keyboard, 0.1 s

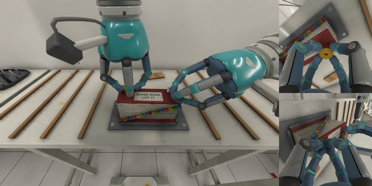R 82 142 146, -82 57 1, -40 -58 71, 3, tips 0 -8 122, 8 0 122, 0 9 122, -6 0 121. L -25 138 170, 1 100 0, -98 1 -17, 24, tips 0 19 122, 17 0 121, 0 -18 122, -20 0 122. Base. Head 0 43. Camera 234, 0 68 73, 100 0 0

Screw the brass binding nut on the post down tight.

R> x3 thumb 0 -2 0 middle 0 1 1 ring -2 0 0 L> q11 z5 thumb 0 1 0 index 2 0 0 middle 0 -2 0 ring -2 0 0
